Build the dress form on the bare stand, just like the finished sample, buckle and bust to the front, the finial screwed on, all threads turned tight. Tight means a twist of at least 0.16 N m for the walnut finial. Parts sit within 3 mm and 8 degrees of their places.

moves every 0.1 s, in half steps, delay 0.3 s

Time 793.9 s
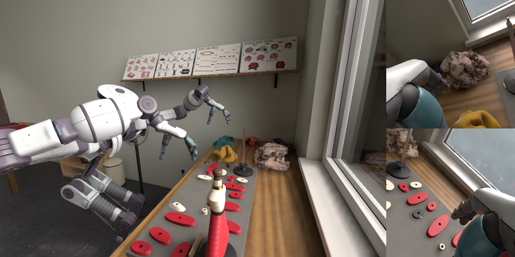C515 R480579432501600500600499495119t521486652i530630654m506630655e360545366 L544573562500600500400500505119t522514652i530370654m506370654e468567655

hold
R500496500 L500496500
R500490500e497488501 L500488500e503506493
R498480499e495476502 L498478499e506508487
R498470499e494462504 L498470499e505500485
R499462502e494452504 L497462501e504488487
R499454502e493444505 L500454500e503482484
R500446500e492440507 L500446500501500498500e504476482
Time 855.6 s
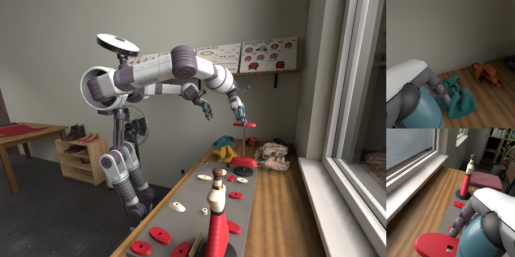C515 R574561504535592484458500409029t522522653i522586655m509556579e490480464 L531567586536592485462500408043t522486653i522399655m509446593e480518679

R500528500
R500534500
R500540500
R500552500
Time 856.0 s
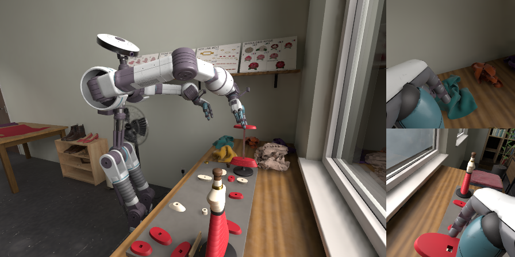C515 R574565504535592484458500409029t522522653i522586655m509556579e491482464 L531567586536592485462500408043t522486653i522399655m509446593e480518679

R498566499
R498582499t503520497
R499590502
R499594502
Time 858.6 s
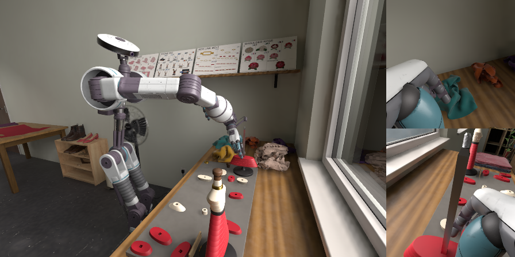C515 R572611504536592484458500409034t523518653i522590655m509556579e494509470 L531567586536592485462500408043t522486653i522399655m509446593e480518679

R424506422499504502500t499502500m500499506
R429510411501506503500m500499505
R436512407502506501500
R443516402499506502500
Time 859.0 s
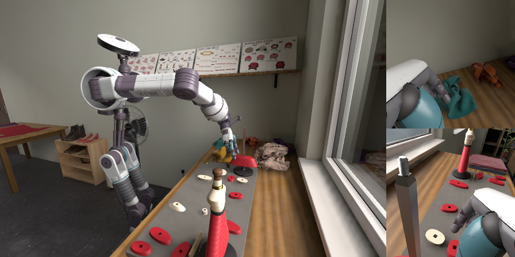C515 R559608495536592483457500410043t522514653i521599655m509555589e492503459 L531567586536592485462500408043t522486653i522399655m509446593e480518679

R449518398499506502500m500500501
R457516395e457492424
R462518393500506500500e455492427
R467518393500506500500e452500428
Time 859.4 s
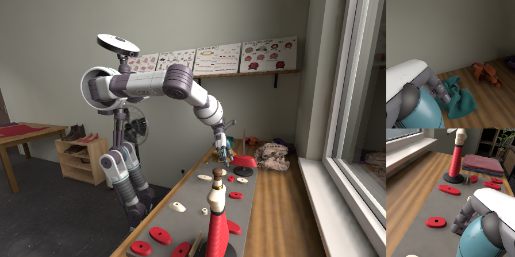C515 R546611476535592482454500411041t522516653i521599655m509554592e484501440 L531567586536592485462500408043t522486653i522399655m509446593e480518679

R467522393499506502500e444526418
R474522392499506502500e440530421
R477524389500506500500e441524430
R482522389e435530431
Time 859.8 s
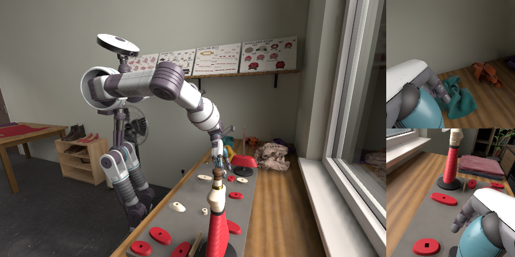C515 R538615455534592481451500413041t522516653i521600655m509554593e475500425 L531567586536592485462500408043t522486653i522399655m509446593e480518679

R481528391500504500500e437532437
R481532391500504500500e444528446
R485530393498504499500e440532449
R484534395498504499500e442534455
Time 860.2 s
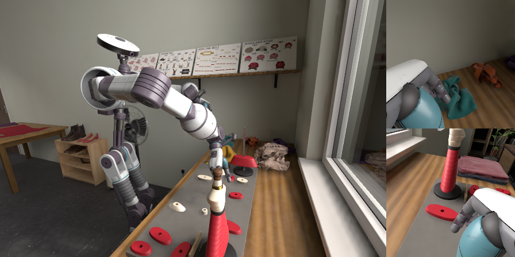C515 R534619432533592480448500415041t522516653i521600655m509554593e462506410 L531567586536592485462500408043t522486653i522399655m509446593e480518679

R480540397e451528463
R482536412e462514473
R483534430
R484530455
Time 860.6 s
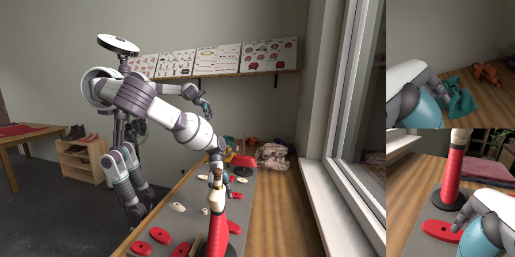C515 R530626410532592479445500416041t522516653i521600655m509554593e450513399 L531567586536592485462500408043t522486653i522399655m509446593e480518679

R488524474
R494512488
hold
hold
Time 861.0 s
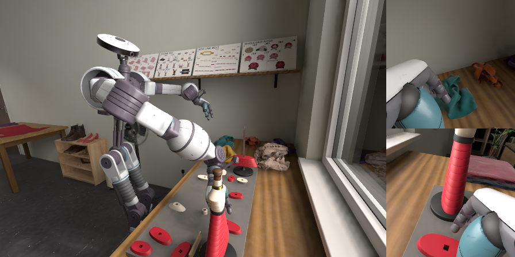C515 R527633397532592479445500416041t522516653i521600655m509554593e444516395 L531567586536592485462500408043t522486653i522399655m509446593e480518679

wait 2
R500512500t499502500i500498500
R502522501t499505500i500495500
R499524502t500505500i500495500
R501518503t500504500i500495500
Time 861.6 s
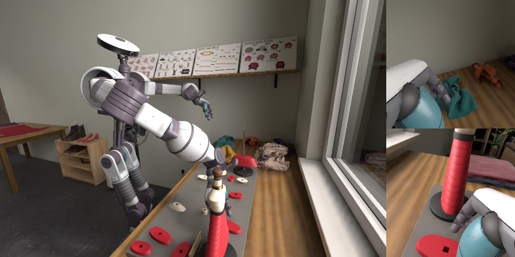C515 R526634396533592478445500416041t522516653i521600655m509554593e443516395 L531567586536592485462500408043t522486653i522399655m509446593e480518679

Rt500504500i501494500
Rt500504500i501494500
Rt499504500i501494500
Rt499505500i501494500
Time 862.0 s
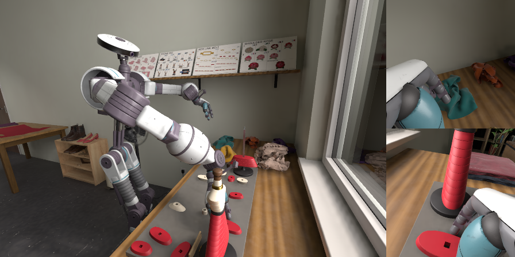C515 R527637396533592478445500416033t521520653i521594655m509554593e444518395 L531567586536592485462500408043t522486653i522399655m509446593e480518679

R500506496i501494500
Rt499502500i500498500
Rt500509498i501493498m500500498
R501506498t500516497i501487497m500499496
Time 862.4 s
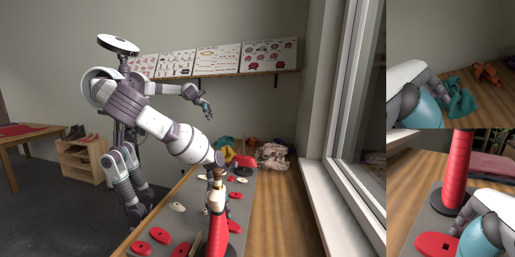C515 R527637397533592479445501416029t522522654i523588655m509554593e444518395 L531567586536592485462500408043t522486653i522399655m509446593e480518679

Rt501521496i502483496
Rm500500496
Rm500500496
Rm500500496
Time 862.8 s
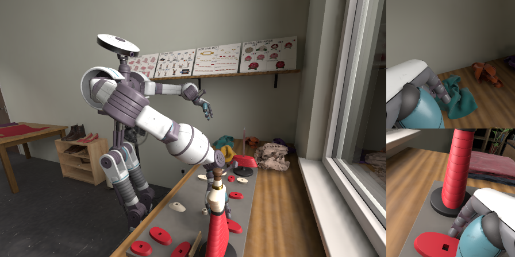C515 R527637397533592479445501416027t522522653i523585655m509554590e444519395 L531567586536592485462500408043t522486653i522399655m509446593e480518679

R500502496m500500496
R500492496
R501480498m500500496
R505464509
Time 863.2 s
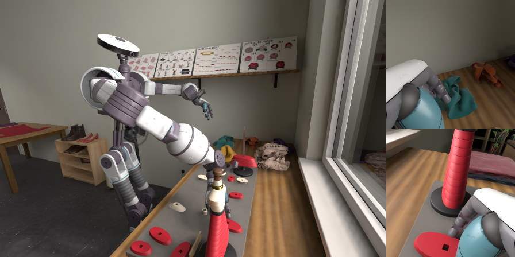C515 R527637397533592479445501416027t522522653i523585655m509554585e444519395 L531567586536592485462500408043t522486653i522399655m509446593e480518679

R508454524
R519444544t501520497i502483496m500501498
R530438563e529470518
R537436575e540470528
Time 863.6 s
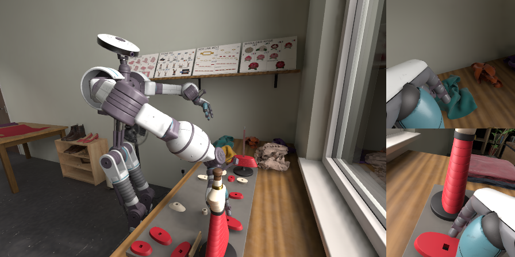C515 R527632397533592479445500416026t522523653i522586655m509554581e443517395 L531567586536592485462500408043t522486653i522399655m509446593e480518679

R542436584e544474532
R543438587e547478536
R543438587e550478539
R540438588e548476543
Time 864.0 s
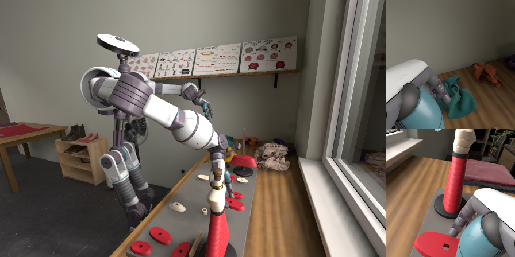C515 R533620410533592478445500416026t522524653i522586655m509555579e448511397 L531567586536592485462500408043t522486653i522399655m509446593e480518679

R539438590
R538440587t502516497i502485496m500501499
R537444584t502515498i502487497
R537442584500498500500t502513498i502488498
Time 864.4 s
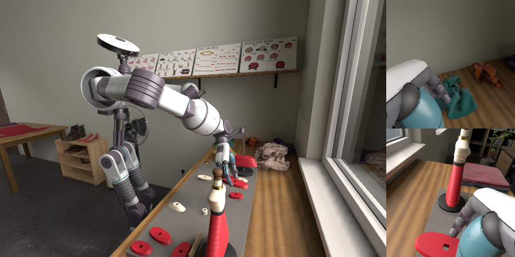C515 R541607428533592478445500416026t522524653i522586655m509555579e457507405 L531567586536592485462500408043t522486653i522399655m509446593e480518679

R537438584500494500500t501509499i501492499
R535434585500492500500
R535432585500490500500i501491498
R535430585500490500500e537444557
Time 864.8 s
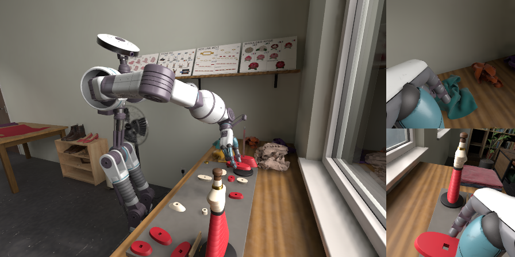C515 R549594446533592479446500416027t522524653i523587655m509556578e467502415 L531567586536592485462500408043t522486653i522399655m509446593e480518679

R534428583500490500500e536430564
R534424583500490500500t501510498e532436562
R534428583502490501500e529440565
R535432585502492501500e529438574
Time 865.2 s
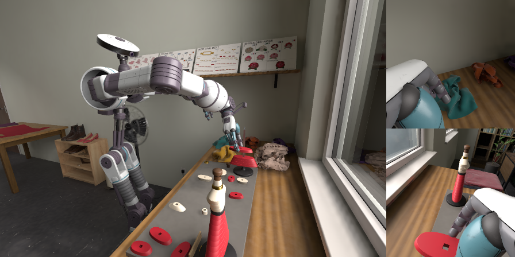C515 R556581463534592481452500412028t522523654i522587655m509556578e474495425 L531567586536592485462500408043t522486653i522399655m509446593e480518679

R538434587500492500500t501511499i502489498e527446577
R536450588500492500500t501513498i502487497
R536464588500494500500t501514498i502486497
R534476583t501516497i502484496e525476583
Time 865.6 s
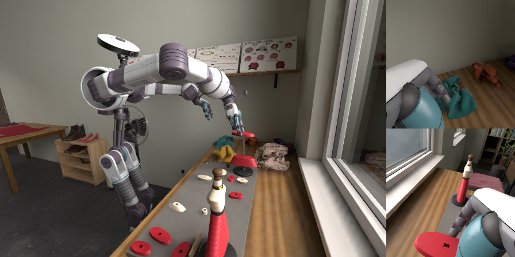C515 R563566480535592483457500410027t522524653i522587655m509556578e481482439 L531567586536592485462500408043t522486653i522399655m509446593e480518679

R529488574t501518497i502483496e522474584
R520498556t501519497i502482496e515486562
R511506536
R506504516
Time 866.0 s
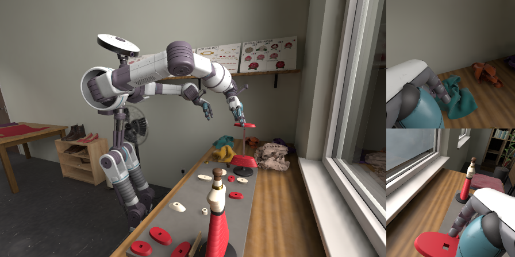C515 R570559498536592484460500408027t522524653i522586655m509556578e487477455 L531567586536592485462500408043t522486653i522399655m509446593e480518679

Rt501516497i502484496
Rt501510499i501489498
Rt501508499i501491498
hold
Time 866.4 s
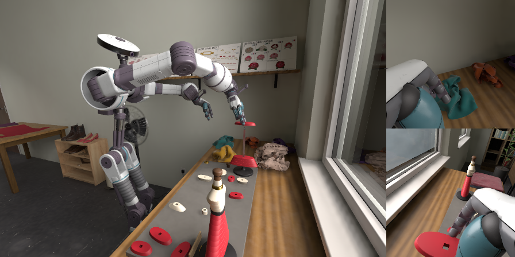C515 R573559505536592484460500408027t522524653i522587655m509556578e489476464 L531567586536592485462500408043t522486653i522399655m509446593e480518679

hold
R500498500t501510498
R500498500t501512498i502489498
Rt501514498i502487498
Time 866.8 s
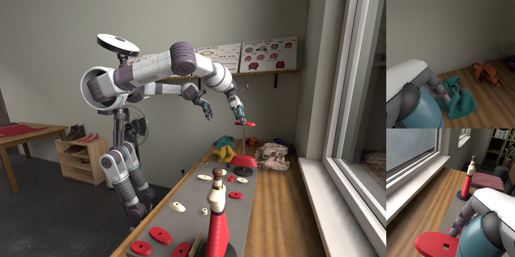C515 R573559505536592485461500408028t522523654i522587655m509556578e489476464 L531567586536592485462500408043t522486653i522399655m509446593e480518679

Rt501515498i502485497
Rt501517497i502483496
Rt501515497i502485496
R499502502t500508499i501491498
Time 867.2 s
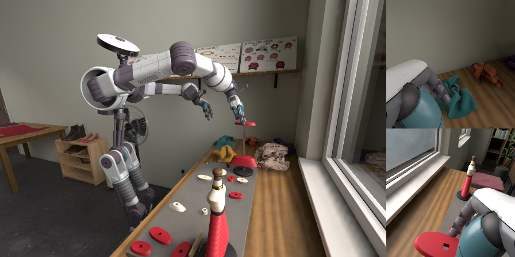C515 R573559505536592485461500408027t522524653i523587655m509556578e489475464 L531567586536592485462500408043t522486653i522399655m509446593e480518679

R498506504500498500500
R498512504t501511498i501490498
R499516502t501513498i502488498
R500518500t501515497i502486497
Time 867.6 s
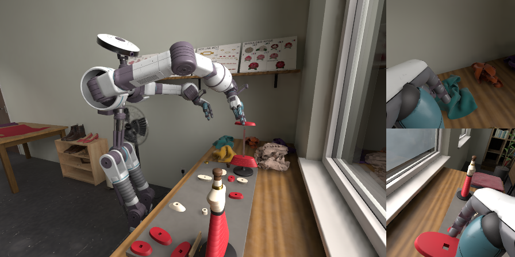C515 R573559505536592485461500408027t522524653i522587655m509556578e489476464 L531567586536592485462500408043t522486653i522399655m509446593e480518679

R500520500t501516497i502484496
R500522500t501518497i502482496
R498524499
R498528499t502519497i503482496
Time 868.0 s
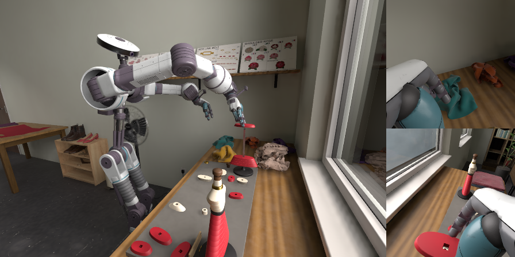C515 R573563505536592485461500408027t522524653i522587655m509556578e490477464 L531567586536592485462500408043t522486653i522399655m509446593e480518679

R500534500
R500546500t501513498i502487497
R500556500t500511498i501489497
R500568500t500508499i501491498
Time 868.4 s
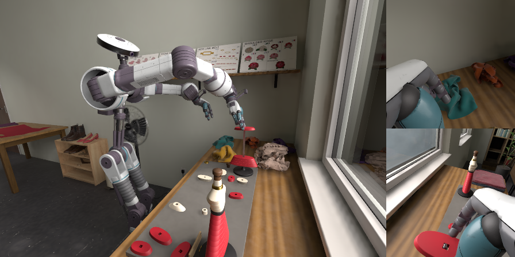C515 R572568505536592485461500408027t523524653i523587655m509556578e490480465 L531567586536592485462500408043t522486653i522399655m509446593e480518679

R499578502t500509498i501490498
R499588502t500511498i501488498
R499590502t501514498i502487498
R500588500t501515498i502485497
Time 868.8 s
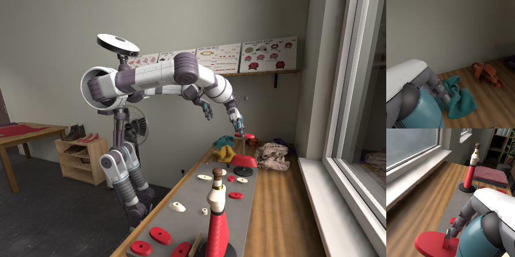C515 R573578505536592485461500408027t523524653i522587655m509556578e492486466 L531567586536592485462500408043t522486653i522399655m509446593e480518679

R497582501t501517497i503483496
R497574501t501518497i503481496
R499562502
R500548500e502542501
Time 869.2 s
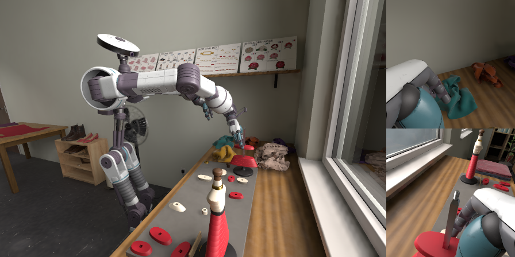C515 R573598505536592485461500408027t523524653i522587655m509556578e494498468 L531567586536592485462500408043t522486653i522399655m509446593e480518679

R500532500e499538493
R498520499t500512498i501486497e497530492
Rt500511498i501488497
R499506502t500513498i501487497
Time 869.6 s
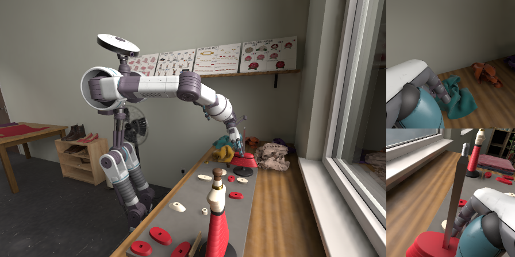C515 R573609505536592485461500408026t523524653i523587655m509556578e495507470 L531567586536592485462500408043t522486653i522399655m509446593e480518679

R499506502t501515498i502485497
Rt500517497i502483496
Rt500509499i501492499
R499502502t500499500i500499500
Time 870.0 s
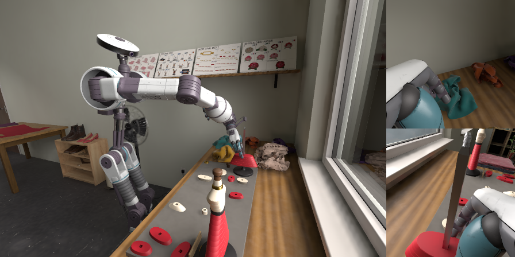C515 R573611505536592485461500408027t523524653i522586655m509556578e494511470 L531567586536592485462500408043t522486653i522399655m509446593e480518679

Ri500501500
Rt500499500
R497494501t500499500i500500499
R492482503i500501500
R486472502t499495500i499505500m500500501
R479470499t499494500i499509500m500499506
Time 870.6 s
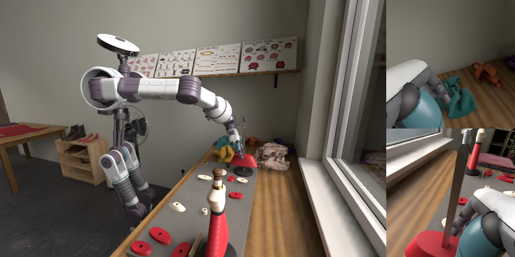C515 R572612505536592485461500408030t523522653i522589655m509556578e494511469 L531567586536592485462500408043t522486653i522399655m509446593e480518679

R469476481t499497500i500507500m500500507
R460484459t499500500i500503500m500500507
R454490434t499502500m500500507
R446496414m500499506
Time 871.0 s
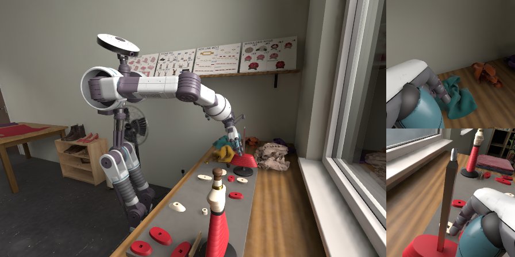C515 R570607506536592485461500408036t523518653i521594655m509555580e494507467 L531567586536592485462500408043t522486653i522399655m509446593e480518679

R442502404m500499505
R441504401
R441510401
R444514400
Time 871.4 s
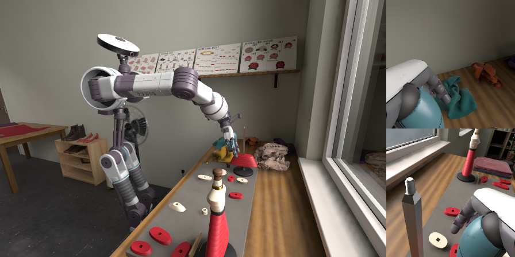C515 R560605494537592485462500408037t521518653i521597655m509555590e489502453 L531567586536592485462500408043t522486653i522399655m509446593e480518679

R445516401e453486418
R444518400
R443520402
R443520402e434514415
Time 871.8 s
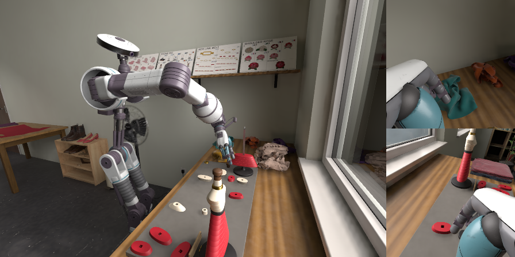C515 R548606474537592485462500408036t521519653i521597655m509554592e480500434 L531567586536592485462500408043t522486653i522399655m509446593e480518679

R443522402e425528411
R438526402e421530416
R437526408e415536417
R439522413e415530426
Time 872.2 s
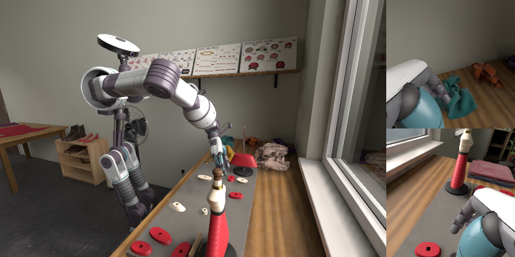C515 R537610454537592485462500408036t521519653i521597655m509554592e469499417 L531567586536592485462500408043t522486653i522399655m509446593e480518679

R439526420e425520438
R440522427500504500500e425522444
R434522429500508500500e419532446
R426524427500512500500
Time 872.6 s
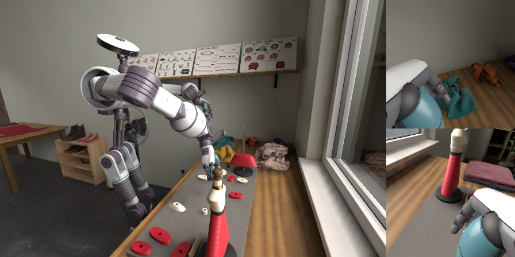C515 R524615434536592485461500408036t521519653i521597655m509554592e452506400 L531567586536592485462500408043t522486653i522399655m509446593e480518679

R418526425500514500500
R412522429500514500500
R408522434500516500500e410516461
R405520439500516500500e404524463
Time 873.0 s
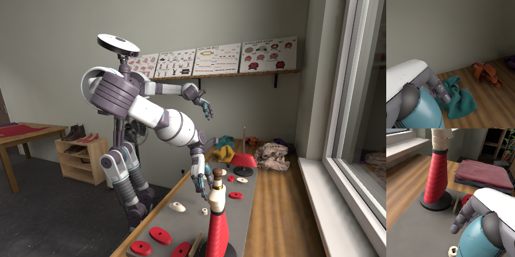C515 R513619421535592484458500409036t521519653i521597655m509554592e436510389 L532567586536592485462500408043t522486653i522399655m509446593e480518679

R404518441498514499500
R401518444499514502500
R407514449500512500500
R412516456500508500500
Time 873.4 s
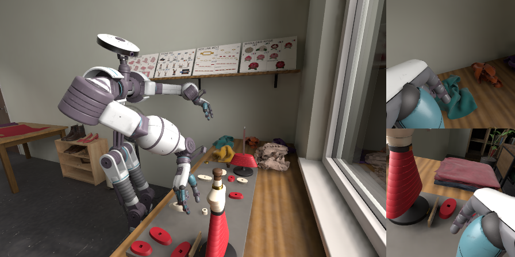C515 R495624407534592480449501414036t521519653i521597655m509554592e417513381 L531567586536592485462500408043t522486653i522399655m509446593e480518679

R419520461e416510486
R428520466
R443522471
R462524482
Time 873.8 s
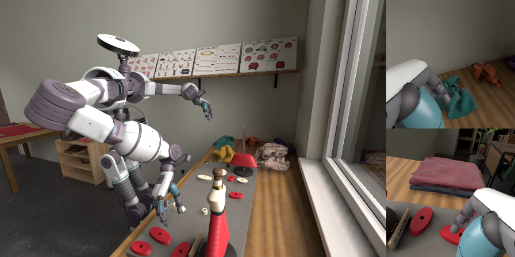C515 R473628395532592477441500419036t521519653i521597655m509554592e399515376 L531567586536592485462500408043t522486653i522399655m509446593e480518679

R483520490
hold
hold
R499498502500502500500
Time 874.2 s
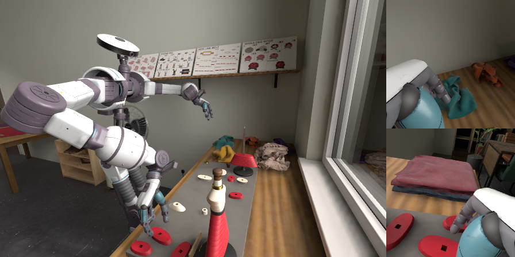C515 R461632389532592477441500419036t521519653i521597655m509554592e387516375 L531567586536592485462500408043t522486653i522399655m509446593e480518679

R499500502
R500500500
R501508498t500504500i500496500
R502518501t500505500i500495500
